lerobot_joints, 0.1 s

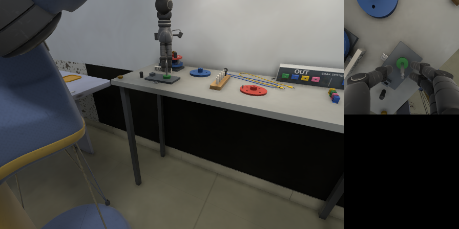R joints 123 15 -119 112 -61 22 -45, 668 33 928, 0 0 -100, -65 -76 0, 42, tips 0 -34 176, 15 31 178, -15 31 178. Torso joints 573. Base. Camera 34 -637 1152, 62 62 -48, 70 -71 -2
{"j1.pos": 122.9, "j2.pos": 14.5, "j3.pos": -118.8, "j4.pos": 111.7, "j5.pos": -60.5, "j6.pos": 22.4, "j7.pos": -44.9, "grip.pos": 28, "thumb_x.pos": 0.0, "thumb_y.pos": -33.6, "thumb_z.pos": 176.2, "index_x.pos": 15.2, "index_y.pos": 31.4, "index_z.pos": 178.0, "middle_x.pos": -15.2, "middle_y.pos": 31.4, "middle_z.pos": 178.0, "t1.pos": 573.0, "forward.pos": 0.0, "left.pos": 0.0, "turn_left.pos": 0.0}

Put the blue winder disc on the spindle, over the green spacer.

{"j1.pos": 126.0, "j2.pos": 14.8, "j3.pos": -118.4, "j4.pos": 110.4, "j5.pos": -61.3, "j6.pos": 26.4, "j7.pos": -46.8, "grip.pos": 29, "thumb_x.pos": 0.0, "thumb_y.pos": -34.2, "thumb_z.pos": 176.2, "index_x.pos": 15.2, "index_y.pos": 32.1, "index_z.pos": 178.0, "middle_x.pos": -15.2, "middle_y.pos": 32.3, "middle_z.pos": 177.9, "t1.pos": 573.6, "forward.pos": 0.1, "left.pos": 0.0, "turn_left.pos": 0.0}
